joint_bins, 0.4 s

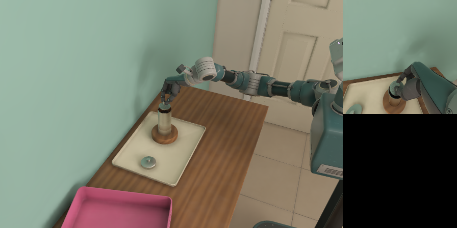R joints 66 29 -45 99 33 -94 89, 663 -84 194, 29 40 -87, 80 -60 -1, 1, tips 15 35 124, 17 58 125, 7 45 63, -10 43 56, -22 42 51. Torso joints 600. Base. Camera 325 916 1002, 23 -73 -64, -95 -31 1

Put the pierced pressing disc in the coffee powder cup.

128 130 124 128 129 130 131 0 128 128 128 128 128 128 128 128 128 128 128 128 128 128 128 128 128 128 128
